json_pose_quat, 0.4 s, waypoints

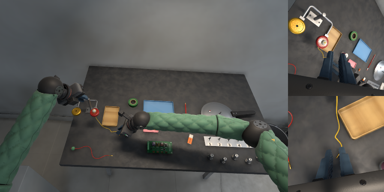R 623 469 47, 5 59 -81, 100 -10 0, 14. L 643 637 269, 48 -26 -84, 41 -78 47, 13. Camera 130 299 995, 63 6 -78, 16 -99 5
{"right": {"position": [0.623, 0.469, 0.047], "rotation": [0.209, -0.704, -0.639, -0.228], "gripper": 0.014}, "left": {"position": [0.643, 0.637, 0.269], "rotation": [0.199, 0.921, 0.266, 0.203], "gripper": 0.013}}

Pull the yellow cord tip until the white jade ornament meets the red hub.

{"right": {"position": [0.621, 0.455, 0.114], "rotation": [0.209, -0.703, -0.640, -0.228]}}
